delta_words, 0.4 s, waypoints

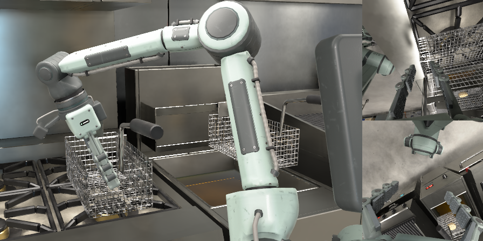R 406 115 725, 0 100 0, -93 0 36, 116. L -153 289 816, 34 93 15, -41 0 91, 40. Camera 390, 0 21 98, 100 0 0

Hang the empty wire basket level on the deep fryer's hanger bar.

R right 0 L right 5 down 25 away 2 tipaway 0
